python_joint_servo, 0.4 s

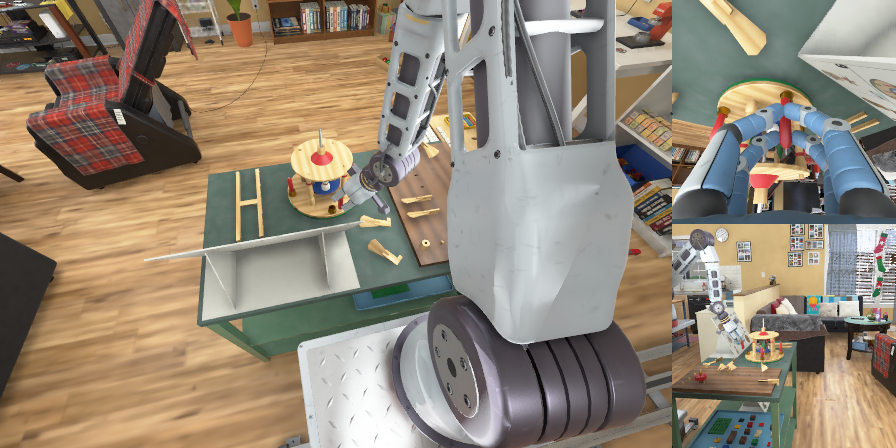R joints 4 42 136 141 28 92, 700 40 121, 42 27 -87, -55 84 0, 0, tips 18 -6 146, 18 7 146, -18 15 146, -18 -11 147. Torso joints 504. Base. Camera 230 174 703, 55 -13 -82, -22 -98 0
arm.servo_j([0.076, 0.729, 2.377, 2.455, 0.493, 1.609])
arm.gripper.move(0.000)
arm.move_thumb(0.018, -0.006, 0.146)
arm.move_index(0.018, 0.007, 0.146)
arm.move_middle(-0.018, 0.015, 0.146)
arm.move_ring(-0.018, -0.011, 0.147)
torso.move(0.504)
base.move(0.000, 0.000, 0.000)

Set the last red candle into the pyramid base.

arm.servo_j([0.008, 0.774, 2.329, 2.580, 0.488, 1.604])
arm.move_thumb(0.018, -0.004, 0.145)
arm.move_index(0.018, 0.003, 0.144)
arm.move_middle(-0.018, 0.010, 0.144)
arm.move_ring(-0.018, -0.005, 0.145)
